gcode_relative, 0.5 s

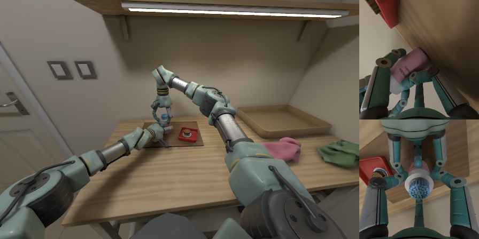R 603 -367 97, 0 0 -100, 100 -6 0, 52, tips 0 -34 146, 30 17 146, -29 17 146. L 596 -354 32, 44 -79 -42, -21 37 -91, 58, tips 0 -28 102, 37 -19 152, -37 -20 153. Base. Head -39 31. Camera 96 -60 454, 66 -54 -52, -63 -77 0

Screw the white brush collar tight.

T1 G91 G1 X0.1 Y-0.1 Z-0.4 A0.0 B0.0 C0.0 S36.9
T2 G91 G1 X0.0 Y0.0 Z0.0 A0.0 B0.0 C0.0 S93.5
T2 M100 (index) 10.1 -7.5 -3.9
T2 M100 (middle) -10.1 -6.5 -3.9
